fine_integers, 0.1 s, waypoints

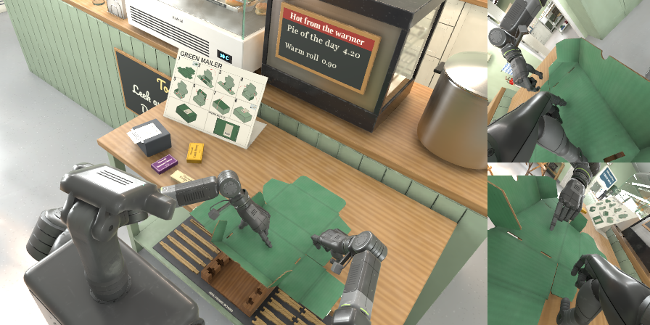R 598 -176 819, 10 5 -99, 22 97 7, 29, tips 16 17 107, 16 78 108, 7 44 74, -10 40 66, -21 39 60. L 517 42 812, 15 1 -99, -3 100 0, 73, tips 15 12 123, 15 -107 123, 7 -44 75, -10 -40 66, -21 -39 59. Base. Camera -140 -371 1896, 58 42 -70, 62 -78 5
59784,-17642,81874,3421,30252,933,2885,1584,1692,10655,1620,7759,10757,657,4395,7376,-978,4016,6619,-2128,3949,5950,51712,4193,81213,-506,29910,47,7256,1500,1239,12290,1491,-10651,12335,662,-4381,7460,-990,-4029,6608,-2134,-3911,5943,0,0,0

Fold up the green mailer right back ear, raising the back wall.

60002,-16949,79677,3402,30277,923,2789,1589,1682,10640,1612,7668,10773,657,4391,7290,-986,4023,6546,-2146,3952,5947,51616,4316,80025,-518,30004,85,5773,1600,239,12490,1587,-10347,12436,664,-4382,7469,-1022,-4037,6651,-2050,-3931,5928,60,4,0
